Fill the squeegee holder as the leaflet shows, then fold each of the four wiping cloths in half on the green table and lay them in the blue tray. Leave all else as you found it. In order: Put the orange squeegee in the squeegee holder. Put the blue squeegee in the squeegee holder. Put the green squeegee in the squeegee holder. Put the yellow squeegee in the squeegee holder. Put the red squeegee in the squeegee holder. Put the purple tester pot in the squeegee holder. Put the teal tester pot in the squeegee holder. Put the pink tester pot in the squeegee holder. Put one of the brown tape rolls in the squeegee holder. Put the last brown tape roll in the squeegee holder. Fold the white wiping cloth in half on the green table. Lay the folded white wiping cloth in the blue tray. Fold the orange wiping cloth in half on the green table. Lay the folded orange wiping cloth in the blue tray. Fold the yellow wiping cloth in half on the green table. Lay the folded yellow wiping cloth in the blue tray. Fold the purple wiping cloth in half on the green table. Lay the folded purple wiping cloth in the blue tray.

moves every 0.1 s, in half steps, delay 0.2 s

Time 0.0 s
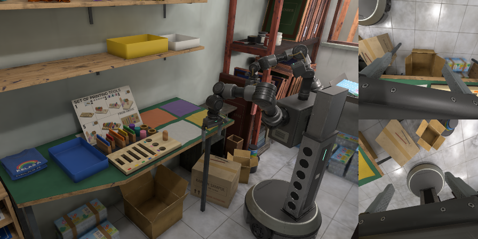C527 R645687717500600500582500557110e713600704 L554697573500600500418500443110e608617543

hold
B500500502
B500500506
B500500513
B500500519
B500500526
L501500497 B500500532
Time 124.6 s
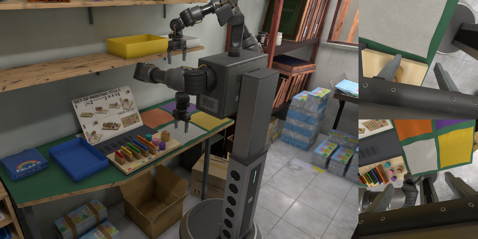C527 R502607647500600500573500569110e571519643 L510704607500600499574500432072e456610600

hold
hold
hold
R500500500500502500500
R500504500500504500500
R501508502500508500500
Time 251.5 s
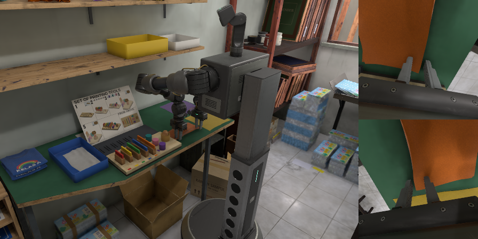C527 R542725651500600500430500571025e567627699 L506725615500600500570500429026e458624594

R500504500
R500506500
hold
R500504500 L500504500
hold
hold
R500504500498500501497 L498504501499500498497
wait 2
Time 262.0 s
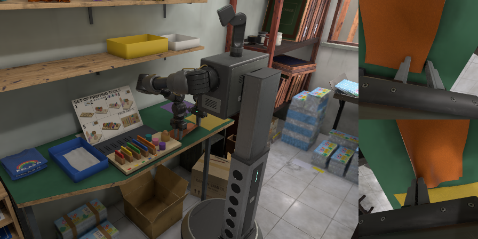C527 R541720652500600500429500571002e567624700 L506725618499600501571501429031e459625595

hold
L503504497499500498497
hold
L501504497497500499497
hold
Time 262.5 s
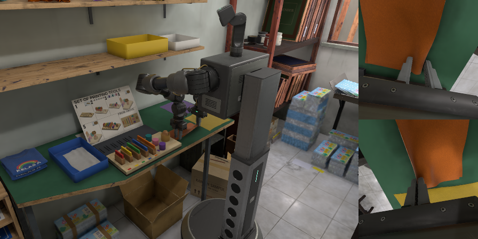C527 R541720652500600500429500571002e567624700 L506725618499600501571501429026e459625595

L501504497499500498497
hold
L501504497500500500497
hold
L501506497497500499497
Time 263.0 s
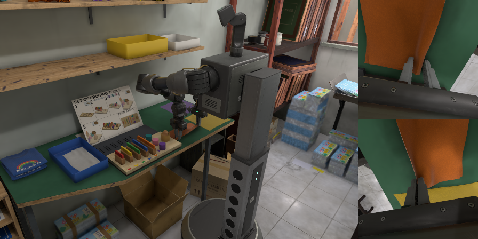C527 R541720652500600500429500571002e567624700 L506725617500600501571501429019e459625595

hold
L499504498499500498497
hold
L499504498500500500497
hold
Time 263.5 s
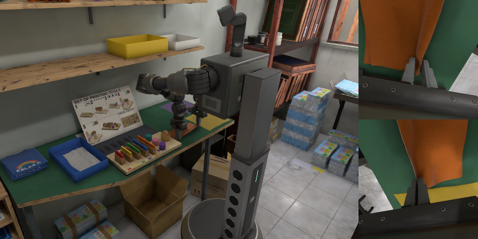C527 R541720652500600500429500571002e567624700 L506725617500600500571500429015e459625595

L498504501500500500497
hold
L498506501
hold
L498504501
hold
L496504501
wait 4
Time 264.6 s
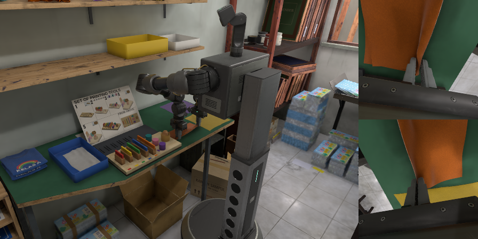C527 R541720652500600500429500571002e567624700 L506725617500600500570500429012e459625595

hold
L496506501
hold
L494504502
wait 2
L496504501500500500497
hold
L495504504501500502507
hold
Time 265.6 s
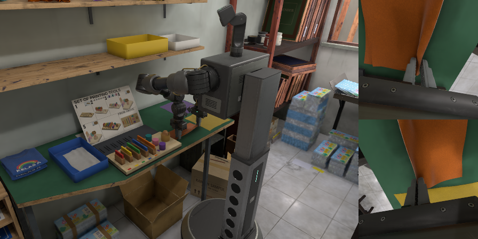C527 R541720652500600500429500571002e567624700 L506725617500600500570500429011e459625595

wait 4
L494506502
hold
L495504504
hold
hold
hold
L494504502
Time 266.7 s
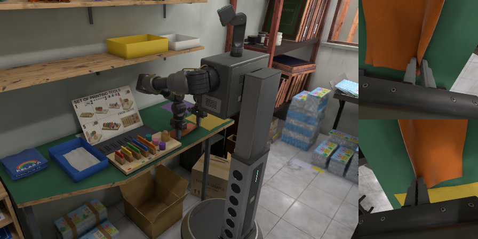C527 R541720652500600500429500571002e567624700 L506725618500600500570500429011e459624595

hold
hold
L495506504
hold
L494504502
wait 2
L494504502500500500504
hold
L493504505
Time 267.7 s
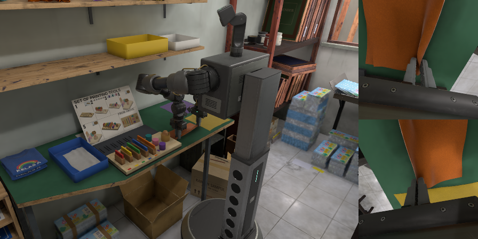C527 R541720652500600500429500571002e567624700 L506725618500600500570500429011e459624595

L494504502501498502504
L494504502
L494504502501500502504
hold
L493504503
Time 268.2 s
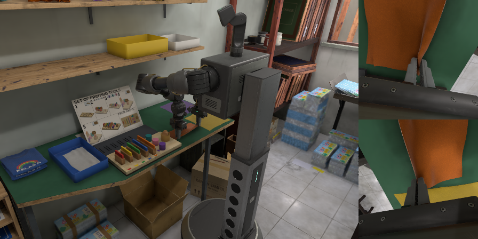C527 R541720652500600500429500571002e567624700 L506725618500600500571500429008e458624595

L493504503501500502504
hold
L492506497498500501504
L492506497
L492506497498500501504
R500500500500500500490 L494506496499500503490
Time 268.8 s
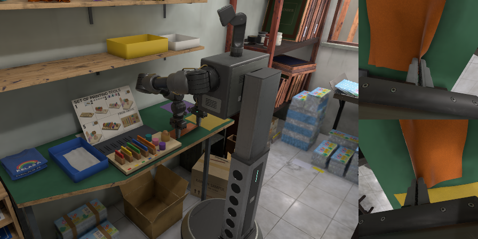C527 R541720652499600500429500571002e567624700 L506725619500600501570500429004e458624595

R498496501 L492502497
R496494501 L492498497
R495490504502502499500 L492490497
R495486504501504497500 L493484498498502501500
R495482504 L494474502
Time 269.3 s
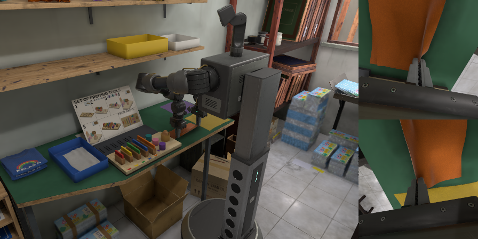C527 R541720652499600500430500571002e567623700 L505724619500600501570501429003e458623595

R495478504500504500500 L494464507498504501500
R494472507 L492458507
R490464508500502500500 L491452506
R486454508 L487446505
R483444505e487450501 L484440504
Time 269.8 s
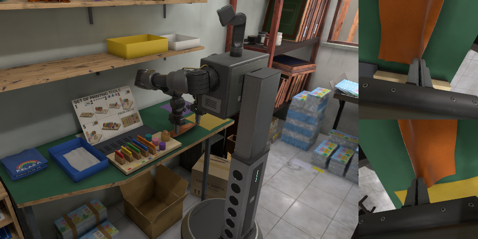C527 R540715653500600500432500573002e566619701 L503717620499600499569500427002e457617596

R481438505e483426500 L484436504
R481432505e481416497 L485432506
R483430505500498500500 L484430504500498500500
R486428503 L488428503
R491428499 L492428497
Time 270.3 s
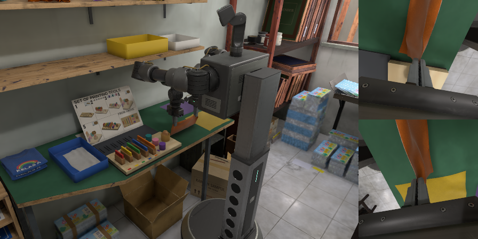C527 R536701655500600500432500573002e564605701 L500702621499600500569500427002e454605594

R493428494500498500500e496426491 L497428493500498500500e500424494
R496430491e494414485 L500430489e507412495
R500432489e499420486 L502432489
R502440489499498498500 L504440488
R501446491 L503446490498498501500
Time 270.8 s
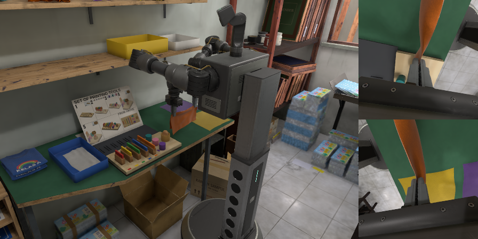C527 R533683655500600500430499572002e563587700 L498684621499600500570501428002e453588592

R498456494 L502456493
R499464496 L500464496
R500472496 L500472496
R500478496 L500478496
hold
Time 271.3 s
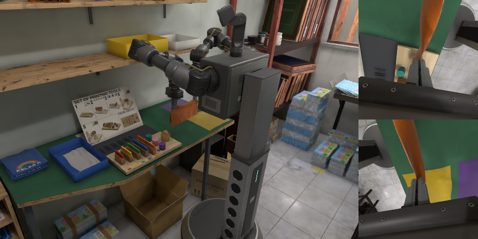C527 R533671653500600500430500571002e564576698 L498672618499600499570500429002e453577589

R500496500
L500500500
hold
hold
hold
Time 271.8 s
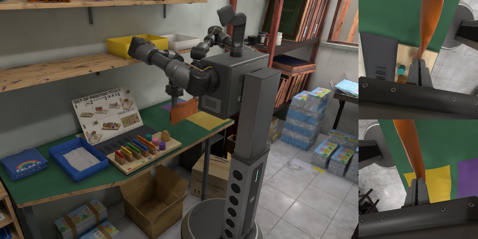C527 R533668652500600500430500571002e564574698 L498669618499600499570500429002e453574588

hold
hold
hold
hold
hold
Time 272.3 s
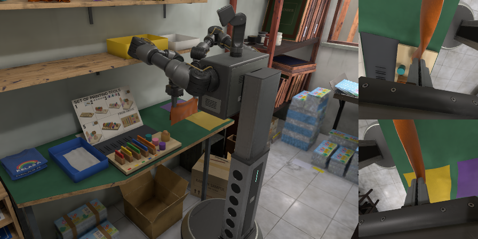C527 R533668652500600500430500571002e564574698 L498669618499600499570500429002e453574588

hold
hold
hold
hold
hold
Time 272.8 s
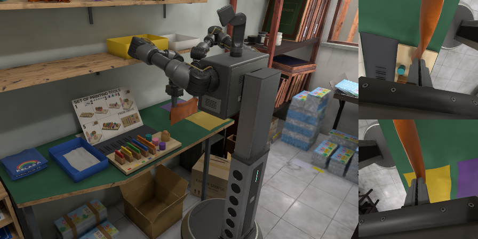C527 R533668652500600500430500571002e564574698 L498669618499600499570500429002e453574588

hold
hold
hold
hold
hold
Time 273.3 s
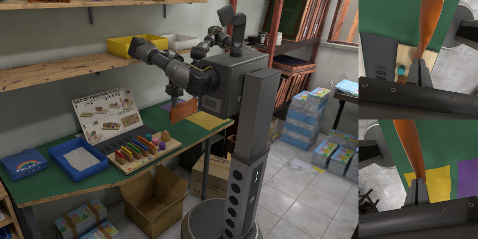C527 R533668652500600500430500571002e564574698 L498669618499600499570500429002e453574588

hold
hold
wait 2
B500500502
B499500508
B499500515
